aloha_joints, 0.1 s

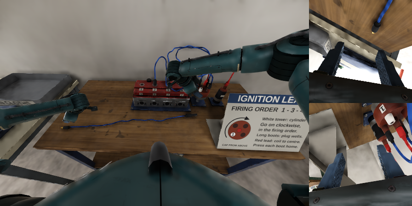R joints 104 16 -120 86 73 -102 -26, 538 -208 225, 24 -71 -66, 97 13 21, 55. L joints 67 67 -92 105 35 -98 -32, 430 486 115, 13 73 -68, -96 -9 -27, 55. Torso joints 444. Base. Head 2 47. Camera 109 3 573, 69 3 -73, 4 -100 0
[1.164, 1.161, -1.605, 1.833, 0.609, -1.703, -0.565, 0.50, 1.807, 0.284, -2.088, 1.506, 1.273, -1.778, -0.446, 0.50, 0.444, 0.000, 0.000, 0.000, 0.039, 0.812]

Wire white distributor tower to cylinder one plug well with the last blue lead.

[1.150, 1.162, -1.610, 1.756, 0.635, -1.700, -0.678, 0.50, 1.689, 0.220, -2.119, 1.393, 1.263, -1.757, -0.474, 0.50, 0.444, 0.000, 0.000, 0.000, 0.040, 0.812]
